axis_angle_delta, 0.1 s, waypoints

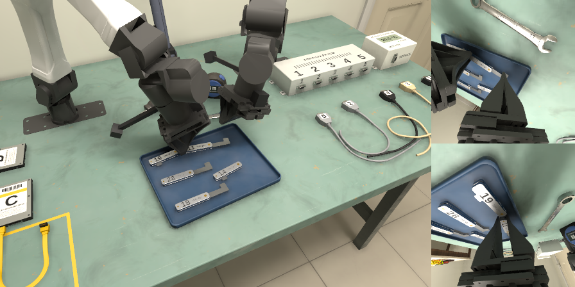R 310 -72 871, 5 40 -92, -99 14 1, 14. L 290 40 904, 9 -34 -94, -10 93 -35, 0. Camera 774 -198 1363, -64 30 -71, 41 91 1

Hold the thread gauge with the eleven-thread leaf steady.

right position: 0.0 0.0 1.5; gripper: 0.4
left position: 0.0 0.1 -1.0
